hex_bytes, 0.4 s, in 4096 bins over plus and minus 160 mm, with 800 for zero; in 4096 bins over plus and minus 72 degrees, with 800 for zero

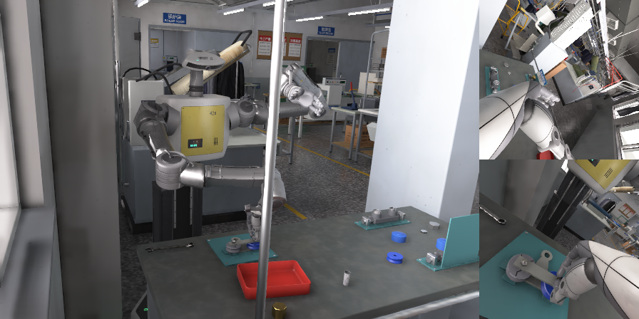R 78 629 1290, -1 100 0, -31 -1 95, 0, tips 18 39 123, 19 62 123, 7 48 68, -11 46 60. L 264 155 1504, -17 15 -97, -94 -31 11, 104, tips 9 10 133, 25 -112 135, 7 -113 135, -11 -113 131. Camera 678, 1 25 97, 100 -4 0

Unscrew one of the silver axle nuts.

7FD80E7DE809800B6AF767FE7C6807800835805800800800800800800800800801800800800000800800800800800800800800800800800800
